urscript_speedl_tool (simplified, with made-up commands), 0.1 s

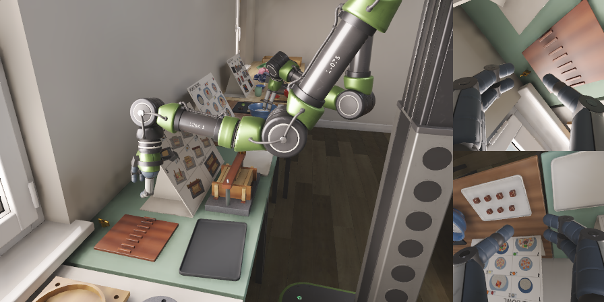R 194 417 1432, -17 96 24, -38 17 -91, 39, tips 0 -29 145, 12 28 146, -12 28 146. L -245 478 818, -35 87 35, 40 47 -79, 38, tips 0 28 145, 12 -27 147, -12 -27 147. Base. Camera 1428, 0 41 91, 100 0 0

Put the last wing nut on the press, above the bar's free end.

right: speedl(in_tool([0.000, 0.000, 0.000, 0.00, 0.00, 0.00]), a=5)
right: rq_move(175)
right: set_thumb([0.000, 0.000, 0.000])
right: set_index([0.000, 0.000, 0.000])
right: set_middle([0.000, 0.000, 0.000])
left: speedl(in_tool([-0.189, -0.043, 0.127, -0.34, 0.12, 1.27]), a=5)
left: rq_move(178)
left: set_thumb([0.000, 0.000, 0.000])
left: set_index([0.000, 0.000, 0.000])
left: set_middle([0.000, 0.000, 0.000])
set_base([0.000, 0.000, 0.00])
